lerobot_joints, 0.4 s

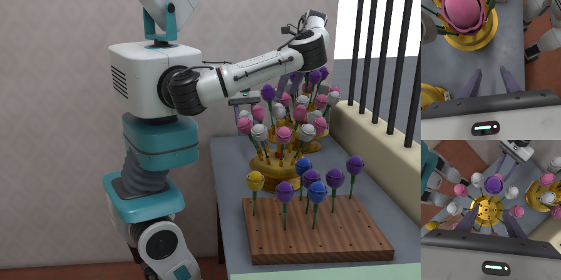R joints 107 22 -92 72 -58 88 126, 503 -37 354, -12 34 -93, 96 28 -3, 70. L joints 68 47 -73 88 98 -80 -69, 479 179 142, -11 -40 -91, -96 27 -1, 54. Torso joints 375. Base. Camera -320 -1118 704, 40 84 -36, 89 -45 -3
{"right_j1.pos": 107.1, "right_j2.pos": 22.1, "right_j3.pos": -92.5, "right_j4.pos": 72.1, "right_j5.pos": -58.1, "right_j6.pos": 87.8, "right_j7.pos": 125.9, "right_grip.pos": 54, "left_j1.pos": 67.9, "left_j2.pos": 47.3, "left_j3.pos": -72.7, "left_j4.pos": 88.2, "left_j5.pos": 98.0, "left_j6.pos": -80.5, "left_j7.pos": -68.9, "left_grip.pos": 42, "t1.pos": 375.3, "forward.pos": 0.0, "left.pos": 0.0, "turn_left.pos": 0.0}

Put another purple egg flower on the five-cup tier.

{"right_j1.pos": 101.6, "right_j2.pos": 36.0, "right_j3.pos": -91.8, "right_j4.pos": 73.4, "right_j5.pos": -58.2, "right_j6.pos": 85.3, "right_j7.pos": 117.9, "right_grip.pos": 54, "left_j1.pos": 67.9, "left_j2.pos": 47.3, "left_j3.pos": -72.7, "left_j4.pos": 88.2, "left_j5.pos": 98.0, "left_j6.pos": -80.5, "left_j7.pos": -68.9, "left_grip.pos": 42, "t1.pos": 375.3, "forward.pos": -0.2, "left.pos": 0.1, "turn_left.pos": 0.0}
